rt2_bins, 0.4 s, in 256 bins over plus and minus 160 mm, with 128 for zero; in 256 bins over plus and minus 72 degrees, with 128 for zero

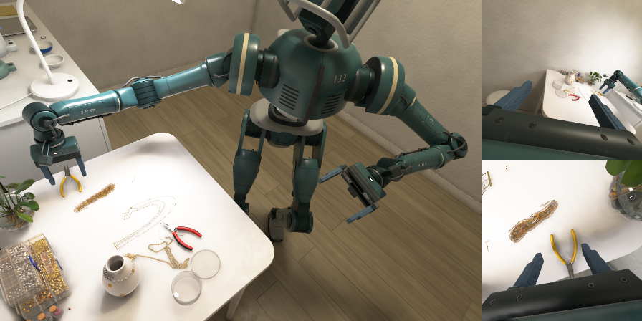R 349 -685 50, 11 8 -99, 55 -83 -1, 74. L 409 77 207, 58 -81 -7, -79 -58 19, 110. Camera 856 -214 784, -68 4 -74, -8 99 13

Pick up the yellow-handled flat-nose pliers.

0 130 124 108 128 128 129 83 128 128 128 128 128 128 0
